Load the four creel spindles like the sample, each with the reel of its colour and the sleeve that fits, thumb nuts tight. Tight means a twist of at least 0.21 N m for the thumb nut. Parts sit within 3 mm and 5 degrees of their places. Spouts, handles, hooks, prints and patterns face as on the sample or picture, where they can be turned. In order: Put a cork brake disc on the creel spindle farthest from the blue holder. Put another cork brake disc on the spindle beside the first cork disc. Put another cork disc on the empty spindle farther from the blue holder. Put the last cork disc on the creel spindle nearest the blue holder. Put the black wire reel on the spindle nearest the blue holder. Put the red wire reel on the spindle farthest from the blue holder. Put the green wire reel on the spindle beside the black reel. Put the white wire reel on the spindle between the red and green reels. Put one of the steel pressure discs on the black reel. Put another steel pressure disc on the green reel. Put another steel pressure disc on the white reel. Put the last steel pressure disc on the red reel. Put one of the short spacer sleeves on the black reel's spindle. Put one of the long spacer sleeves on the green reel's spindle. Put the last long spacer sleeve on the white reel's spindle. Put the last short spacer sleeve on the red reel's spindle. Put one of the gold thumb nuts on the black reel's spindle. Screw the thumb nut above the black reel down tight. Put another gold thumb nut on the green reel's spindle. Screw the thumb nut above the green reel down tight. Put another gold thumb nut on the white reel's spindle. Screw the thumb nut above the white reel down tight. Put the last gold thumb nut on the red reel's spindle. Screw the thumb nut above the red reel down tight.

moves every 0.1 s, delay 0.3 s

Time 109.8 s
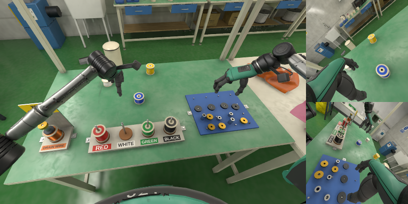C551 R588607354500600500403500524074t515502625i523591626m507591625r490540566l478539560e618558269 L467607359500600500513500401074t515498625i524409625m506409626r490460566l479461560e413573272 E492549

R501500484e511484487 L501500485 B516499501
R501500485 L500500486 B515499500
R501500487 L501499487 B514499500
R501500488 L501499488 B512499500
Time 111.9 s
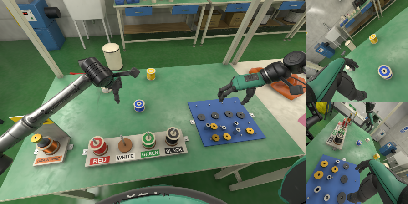C551 R589607341500600500403500524074t515502625i523591626m507591625r490540566l478539560e627546258 L465604350500600500513500401074t515498625i524409625m506409626r490460566l479461560e408574268 E492549

L469516540
L469517540
L469519539
L471521538
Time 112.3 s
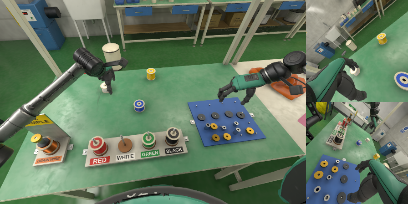C551 R589607341500600500403500524074t515502625i523591626m507591625r490540566l478539560e627546258 L454607364500600499513499401074t515498625i524409625m506409626r490460566l479461560e409572271 E492549

L475525532
L481526525
L488526515501499500500
L495521507
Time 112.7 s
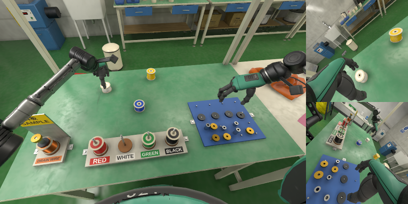C551 R589607341500600500403500524074t515502625i523591626m507591625r490540566l478539560e627546258 L442615380500600499513499401074t515498625i524409625m506409626r490460566l479461560e414569276 E492549

L499514501
L500506500
hold
hold
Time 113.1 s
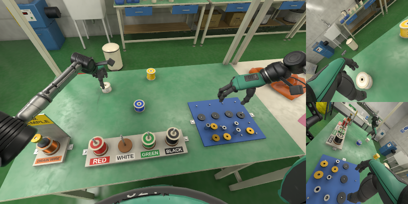C551 R589607341500600500403500524074t515502625i523591626m507591625r490540566l478539560e627546258 L437625387500600499513499401074t515498625i524409625m506409626r490460566l479461560e421568280 E492549

hold
L499508500
L499516500
L500518499
L500513500
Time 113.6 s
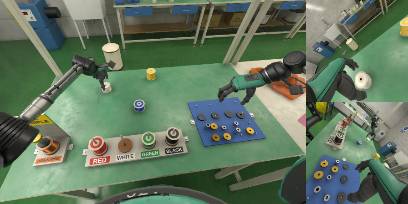C551 R589607341500600500403500524074t515502625i523591626m507591625r490540566l478539560e627546258 L437626387500600500513500401074t515498625i524409625m506409626r490460566l479461560e421569281 E492549

L500509500
L500507500
L500504499
hold
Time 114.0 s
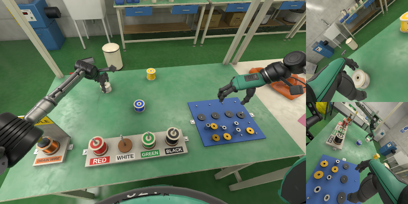C551 R589607341500600500403500524074t515502625i523591626m507591625r490540566l478539560e627546258 L437632387500600500513500401074t515498625i524409625m506409626r490460566l479461560e423570281 E492549

L500500500
hold
hold
Lt500496500i500505500m500505500
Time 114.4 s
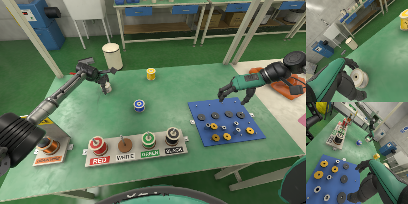C551 R589607341500600500403500524074t515502625i523591626m507591625r490540566l478539560e627546258 L437634387500600500513500401074t515498625i524409625m506409626r490460566l479461560e424570281 E492549

hold
Lt500496500i500505500m500505500
Lt500496500i500505500m500505500
Lt500496500i500505500m500505500
Lt500496500i500505500m500505500
Lt500496500i500505500m500505500
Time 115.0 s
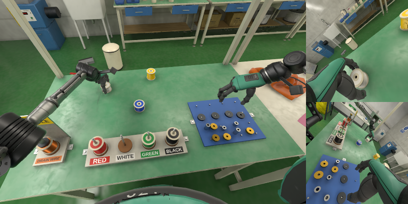C551 R589607341500600500403500524074t515502625i523591626m507591625r490540566l478539560e627546258 L437634387500600500513500401065t515494625i524414625m506414626r490460566l479461560e424570281 E492549

Lt500496500i500505500m500505500
Lt500496500i500505500m500505500
Lt500496500i500505500m500502500
Lt500496500i500505500m500499500
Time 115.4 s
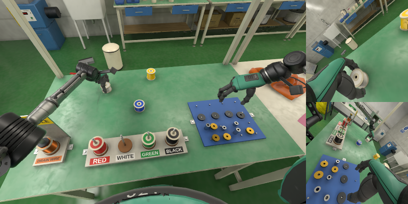C551 R589607341500600500403500524074t515502625i523591626m507591625r490540566l478539560e627546258 L437634387500600500513500401056t515490625i524420625m506419626r490460566l479461560e424570281 E492549

Lt500496500i500505500
Lt501500500i500501500m500501500
Lt501493499i499503499m500505499r500500499l500500499
Lt501486498i499506499m500508498r500500497l500500498
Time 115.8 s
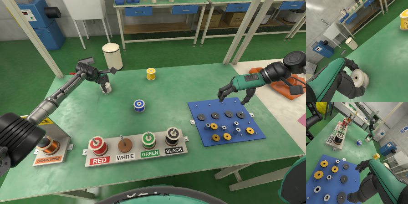C551 R589607341500600500403500524074t515502625i523591626m507591625r490540566l478539560e627546258 L437634387500600500513500401047t515486625i524425625m506423626r490460566l479461560e424570281 E492549

Lt501482497i499509499m500509498l501500497
L500495500i499509498r500500497
L500486500500501500500t501482497i499511498m500509498r500500497l501499497e492496499
L502475495500502500500r500500497e483496495
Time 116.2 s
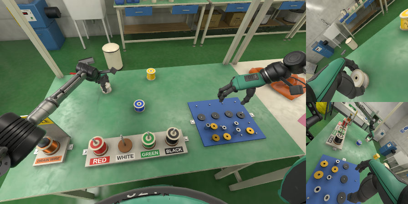C551 R589607341500600500403500524074t515502625i523591626m507591625r490540566l478539560e627546258 L437634387500600500513500401044t515484624i524426625m506424625r490460565l479461559e424570281 E492549

L507466485500503500500i499510498r500500497l500500498
L512464473500504500500r500500497l500500498
L517465464500506500500
L520470458500507500500r500499498l500499498
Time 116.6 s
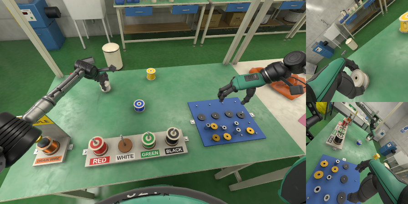C551 R589607341500600500403500524074t515502625i523591626m507591625r490540566l478539560e627546258 L437630386500600500512500401043t515484624i524427625m507425625r490460561l479460555e421569280 E492549

L522473455499508500500
L522476454499508500500
L523477453499508499500r499499499l500499499e478498478
L523478453499508499500e480496480
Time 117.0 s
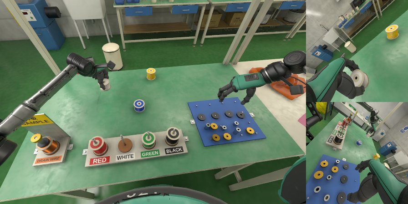C551 R589607341500600500403500524074t515502625i523591626m507591625r490540566l478539560e627546258 L444615372499600501504501400043t515484624i524427625m507425625r490460558l479460553e407571269 E492549

L523479452499508500500
L523482453499508500500r500499499l500499499
L522486455499507500500
L519494462499505500500
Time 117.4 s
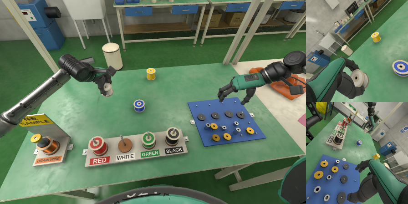C551 R589607341500600500403500524074t515502625i523591626m507591625r490540566l478539560e627546258 L452608355500600501494501400043t515484624i524427625m507425625r490459557l478459552e400571262 E492549

L514504472499504500500r500498499
L509509483
hold
L501501498
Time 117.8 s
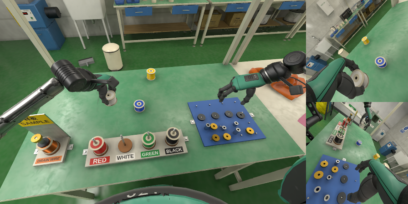C551 R589607341500600500403500524074t515502625i523591626m507591625r490540566l478539560e627546258 L460602338500600501485501401043t515484624i524427625m507425625r490458556l478458551e396571256 E492549

hold
hold
R500500501 L499499501
R500500503 L499499503 B497500500
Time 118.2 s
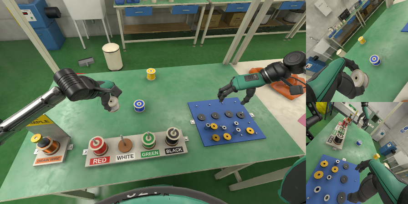C551 R589607341500600500403500524074t515502625i523591626m507591625r490540566l478539560e627546258 L463605333500600500483500401043t515484624i524427625m507425625r490457556l478458551e395572254 E492549

R499500506 L499499506 B494500500
R499499508 L500499508 B491500500
R499499509 L500498509 B489500500
R498499512 L499498512 B487500500
R498499514 L498499514 B485500500
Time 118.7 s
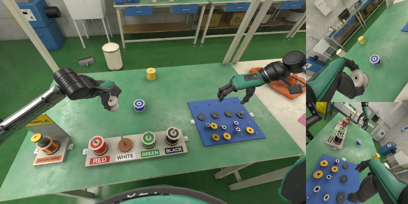C551 R589608342500600500403500524074t515502625i523591626m507591625r490540566l478539560e626548258 L462605334500600499483499401043t515484624i524427625m507425625r490457556l478458551e396572254 E492549

R498499515 L498499516501500500500 B484501500
R498500515 L498499515 B484501500
R498499515 L498498514 B485501500
R498499514 L498499514 B485500500
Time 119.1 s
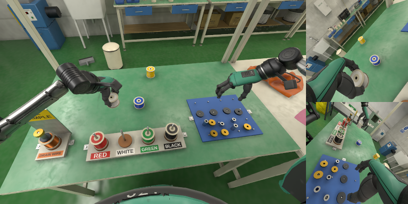C551 R589607348499600500403499524074t515502625i523591626m507591625r490540566l478539560e623553263 L462605340500600499483499401043t515484624i524427625m507425625r490457556l478458551e397572257 E492549

R498500513 L499499513 B487500500
R499500511 L499500510 B489500500
R499500508 L499499507 B492500500
R499500505 L499500506 B494500500
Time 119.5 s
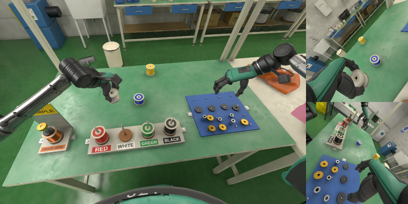C551 R588607354500600500403500524074t515502625i523591626m507591625r490540566l478539560e619558269 L461604346500600500483500401043t515484624i524427625m507425625r490457556l478458551e400572261 E492549

hold
L500499501
R500500501
hold
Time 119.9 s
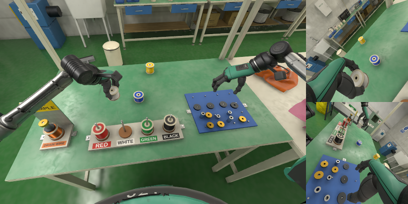C551 R587607357499600500403500524074t515502625i523591626m507591625r490540566l478539560e617559272 L461605349500600500483500401043t515484624i524427625m507425625r490457556l478458551e401572262 E492549

hold
hold
L503490492500504500500
L507482483500508500500
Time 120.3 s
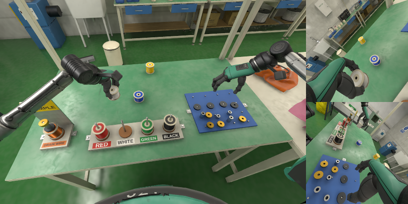C551 R587608357500600500403500524074t515502625i523591626m507591625r490540566l478539560e617559272 L461605349500600500483500401043t515484624i524427625m507425625r490457556l478458551e401572262 E492549

L512481470500514500500
L516488460500517500500
L518494455500520500500
L518498455500520500500
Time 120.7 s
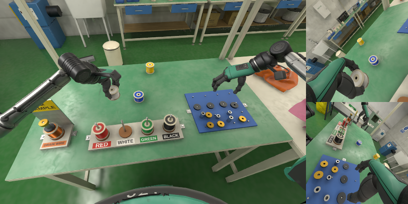C551 R587607357500600500403500524074t515502625i523591626m507591625r490540566l478539560e617559272 L462601346500600500478500402043t515484624i524427625m507425625r490457556l478458551e400571261 E492549

L517502457499519500500
L516507461499516500500
L512512472499513500500
L507515483500509500500
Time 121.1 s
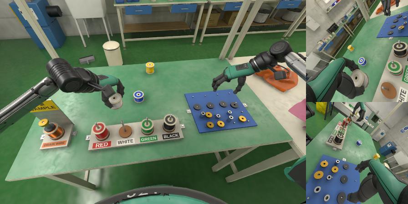C551 R587607357500600500403500524074t515502625i523591626m507591625r490540566l478539560e617559272 L468598330500600501455501411043t515484624i524427625m507425625r490457556l478458551e394569255 E492549

L503511492
hold
L500500500499500500500
hold
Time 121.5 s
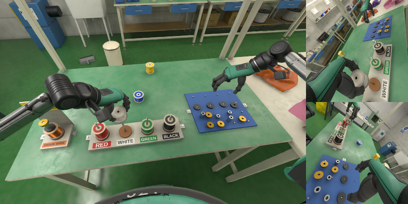C551 R587607357500600500403500524074t515502625i523591626m507591625r490540566l478539560e617559272 L473602318500600500439500421043t515484624i524427625m507425625r490457556l478458551e391569249 E492549

hold
L501502500
L501505500
L501506501
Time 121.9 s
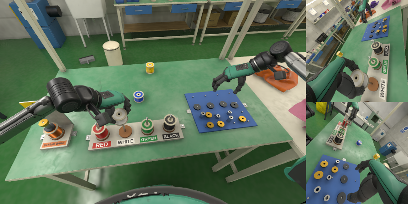C551 R587607357500600500403500524074t515502625i523591626m507591625r490540566l478539560e617559272 L473604317500600500438500421043t515484624i524427625m507425625r490457556l478458551e391570249 E492549

L500505502
L500505501501497500500
L500506500501494500500
L500506499500488500500
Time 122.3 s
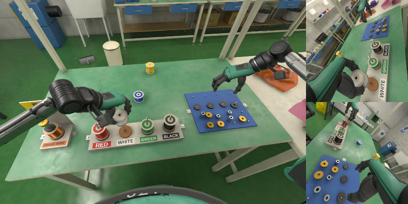C551 R587607357500600500403500524074t515502625i523591626m507591625r490540566l478539560e617559272 L474605318500600500438500421043t515484624i524427625m507425625r490457556l478458551e392570249 E492549

L500506500500483500500
L500506500500480500500
L500506500500480500500
L499511500500483500500
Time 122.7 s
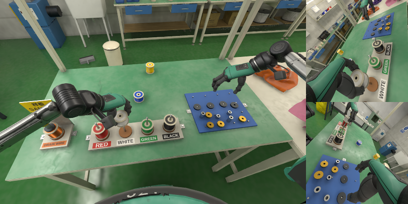C551 R587607357500600500403500524074t515502625i523591626m507591625r490540566l478539560e617559272 L474608318500600500445500417043t515484624i524427625m507425625r490457556l478458551e392572248 E492549

L499520500500486500500e508509498
L499530501499491501500
L500532501
L500532500
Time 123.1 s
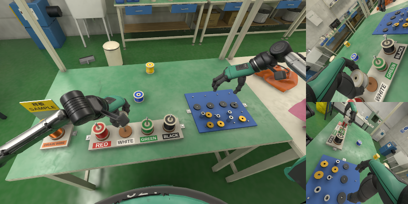C551 R587607357500600500403500524074t515502625i523591626m507591625r490540566l478539560e617559272 L474610318500600501468501405043t514484624i524427625m507426625r490457556l478458551e396577248 E492549

L499528500
L499520500
L500513500
L500507500
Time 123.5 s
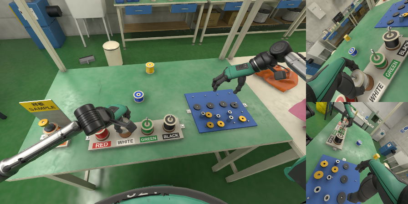C551 R587607357500600500403500524074t515502625i523591626m507591625r490540566l478539560e617559272 L474622318499600500476499403043t515484624i524428625m507426625r490457556l478458551e398580245 E492549

hold
hold
hold
Rt500499500i499503500m499495499
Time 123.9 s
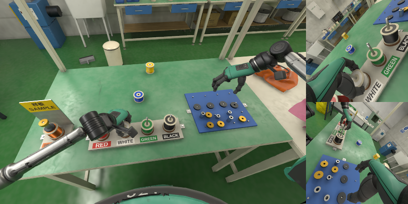C551 R587607357500600500403500524074t515502625i523591626m507591625r490540566l478539560e617559272 L474629318499600500476500403043t515484624i524428625m507426625r490457556l478458551e399581244 E492549

Rt500495500i497507500m498477491
Rt500490499i494512499m499457470
Rt500488499i493511498m500460455
hold
Rt500495499
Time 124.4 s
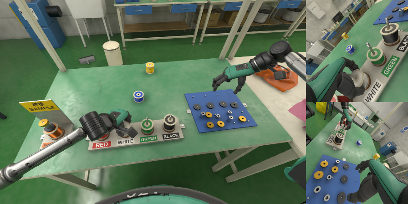C551 R587607357500600500403500524074t515500625i522594626m506584623r490540566l478539560e617559272 L474629318500600500476500403043t515484624i524427625m507426625r490457556l478458551e399581243 E492549

Rm501498493
Rm501500495
hold
Rm500500498
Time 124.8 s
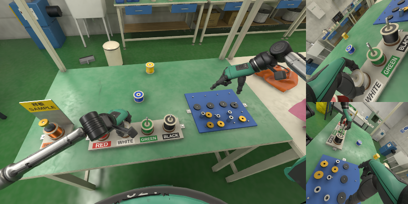C551 R587607357500600500403500524071t515489623i516605624m506544579r490540566l478539560e617559272 L474629318500600500476500403043t515484624i524427625m507426625r490457556l478458551e399581243 E492549

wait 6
Rt500509502i499491502 Lt501488498i499506499m499505499
Rt500514502i499485502 Lt500497500i500501500m500501500
Rt500515500i500484497 Lt500501500i500499500m500499500
Rt500511495i500489493 Lt500501500i500498500m501498500
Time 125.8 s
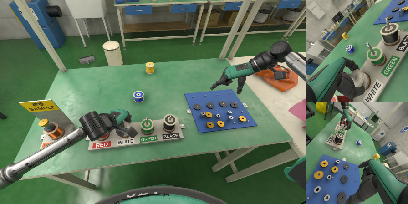C551 R587607357500600500403500524071t515488623i515605624m506543575r490540566l478539560e617559272 L474629318500600500476500403043t515484624i524427625m507426625r490457556l478458551e399581243 E492549

Rt500509490i500490486 Lt500502500i500498500m500498500
Rt501511483i501492487 Lt500502500i500498500m500498500
Rt501508488i501496492 Lt500506500i500492500m500493500r500501502l500501501
Rt500505492i501498495 Lt500510500i500487500m500488500r500504504l501502505
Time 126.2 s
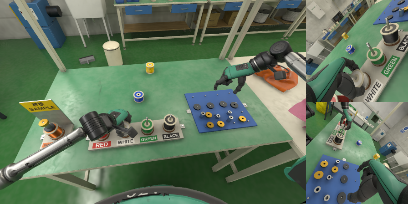C551 R587607357500600500403500524046t515504624i515587622m506543575r490540566l478539560e617559272 L474629318499600500476500403046t515486625i524426625m507424625r490457556l478458551e399581243 E492549

Rt499502499i500498500m500500499r500500499 Lt500510500i499486500m500487500r500501505l500501503
Rt500500499i500500499m500500499r501500500 Lr500501503l501502506
Rt500500499i500500499m500501500 Lr500499505
Rm500500501
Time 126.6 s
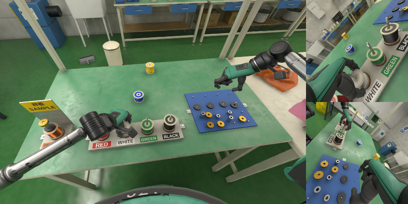C551 R587607357500600500403500524032t516515608i516579610m506543575r490540566l478539560e617559272 L474629318499600500476500403059t515491625i524418625m507418625r490458557l478459552e399581243 E492549

R499500500 L499494500l500500502
R497500500500501500500r499500500 L497475501r500500502
R495503500 L492457504l500500501
R494509500500502500500 L483449510500499499500r500501501
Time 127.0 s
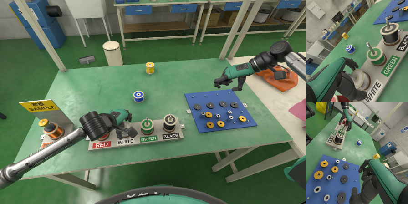C551 R587607357500600500403500524031t516515607i516579608m506544574r491540566l478539560e617559272 L474629318499600500476500403074t515498625i523409625m507409625r490459563l479461558e399581243 E492549

R493517500500503500500 L471453516r500501501
R492522500500505500500 L460462522500499500500
R492525500500505500500 L453472525500498500500e479472498
R492526500500506499500 L450479527500498500500
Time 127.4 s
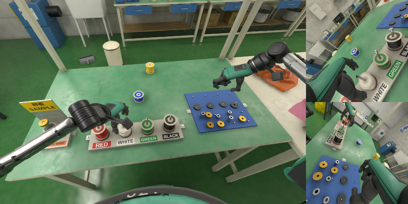C551 R586610357500600500403500526031t516515607i516578608m506543575r490540566l478539560e616560272 L469613321500600500477500403075t515498625i523409625m507409625r490459565l478461559e394575246 E492549

R493526499500506499500 L448483528500498500500
R493526499500506500500 L448486528
R495526500501505500500 L448488529500498500500
R497524501501505500500 L448490529
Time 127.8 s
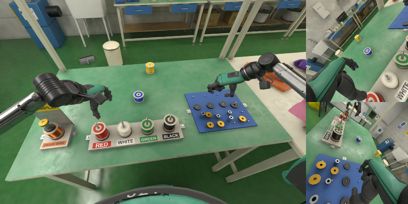C551 R583619357500600500405500532031t516515607i516578608m506543575r490540566l478539560e615563271 L453603329500600500478500402075t515498625i523409625m507409625r490460566l478461559e388567246 E492549

R497522500500504500500 L447492529501498500500
R498519500500503500500 L446493529
R499517500500502500500 L447495528501498500500
R500514500 L449497528
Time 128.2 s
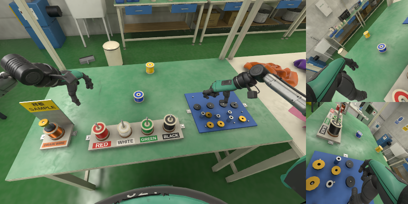C551 R581629357500600500408500539031t516515607i516578608m506543575r490540566l478539560e614567270 L432598341500600499480499402075t515498625i523409625m507409625r490460566l478461559e385561245 E492549

R500511500500501500500 L453501525
R500509500 L463508520500499501500
R500507500 L475512514
R500505499 L488509507
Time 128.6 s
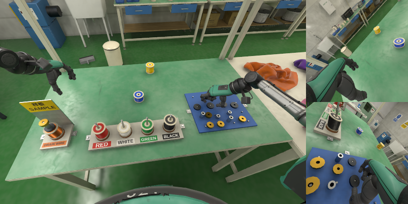C551 R580636357500600500409500542031t516515607i516578608m506543575r490540566l478539560e612570270 L411596353500600500482500402075t515498625i523409625m507409625r490460566l478461559e385559248 E492549

R500503500
R500501500
hold
hold
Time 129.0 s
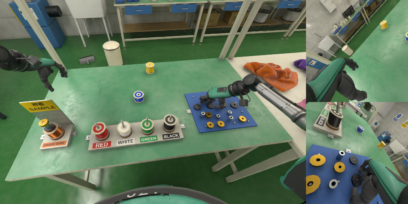C551 R580639357500600500409500542031t516515607i516578608m506543575r490540566l478539560e611571270 L400600359500600500483500401075t515498625i523409625m507409625r490460566l478461559e387560252 E492549

Rt501501500i500499500
Rt501505499i501495500
L500500500
Rt500505500i500495500
Rt500504500i500495500
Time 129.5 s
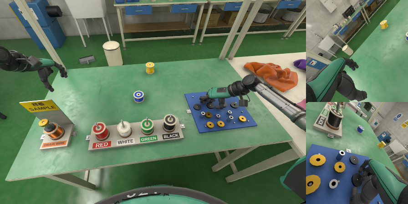C551 R580639358500600500409500543030t516515607i516578608m506543575r490540566l478539560e610571270 L400600359499600500483500401075t515498625i523409625m507409625r490460566l478461559e387560252 E492549

Ri500495500
Rt500497500i501495500
Rt500499500i500498500m500500499
Rt500503499i500497499m500500497r500500498l501500498
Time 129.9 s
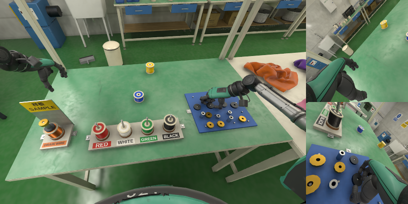C551 R580639357500600500409500543022t516521607i517573607m506543575r490540566l478539560e610571270 L400600359499600500483500401075t515498625i523409625m507409625r490460566l478461559e387560252 E492549

Rt501509498i501495498r500500497
Rm500500497l501500497
R500497500t501509498i501492498m500500497r500500497
R500493500t501508498m500500497r500500497l501500498 L500500500
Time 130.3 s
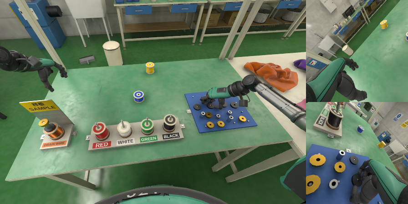C551 R580639357500600500409500543022t516520607i517570607m506544574r490540566l479539559e610571270 L400600359499600500483500401075t515498625i523409625m507409625r490460566l478461559e387560252 E492549

R500490500t501506498i501494498m500500497l500500498
R500489499t501504499i501496499m500500497r500500497l500500498
R496485498m500500497l500500498
R492479496500499500500m500500497r500501497l500501498
